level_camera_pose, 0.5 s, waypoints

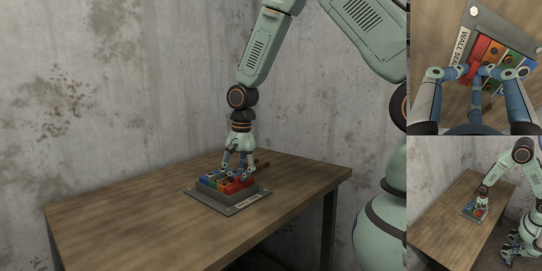R 96 317 733, -7 100 2, -56 -5 83, 14, tips 0 -19 144, 11 9 143, -7 10 145. Base. Camera 397, -1 24 97, 100 6 0
R524579433493600502444495583014t500500500i500500500m500500500 B500500500

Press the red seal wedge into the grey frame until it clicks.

R524572433493600502445495583093t500463502i533517504m457518500
